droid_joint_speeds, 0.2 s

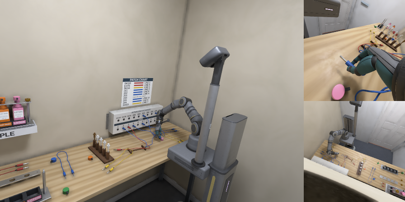R joints 24 56 20 80 10 76 -109, 437 -6 58, -32 -10 -94, -21 98 -4, 3, tips 15 29 104, 13 51 106, 6 38 53. Torso joints 577. Base. Camera -510 1081 777, 69 -68 -26, -68 -73 11

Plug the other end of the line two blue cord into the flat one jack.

[0.38, -0.65, 0.11, 0.77, 0.58, -0.80, 0.24, 1.00, -0.003, 0.006, -0.003, 0.000, 0.000, 0.000, 0.000, 0.000, 0.000, 0.000, 0.000, 0.000, 0.00]
